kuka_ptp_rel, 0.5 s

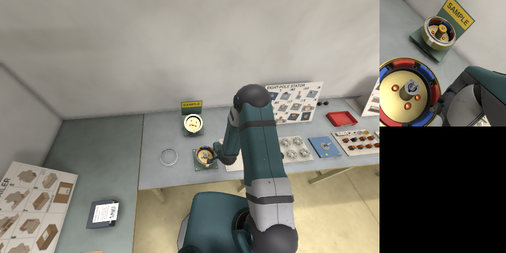R joints -17 60 129 -47 0, 446 135 876, 1 1 -100, 96 29 1, 0, tips 21 44 80, 18 43 123, 6 44 75. Torso joints 817. Base. Head 14 55. Camera 8 190 1759, 56 14 -82, 24 -97 0

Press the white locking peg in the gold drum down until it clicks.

PTP_REL {A1 -0.34, A2 -2.85, A3 2.10, A4 0.64, A5 0.29}
SET_index({index_x -1.2, index_y 5.0, index_z 0.4})
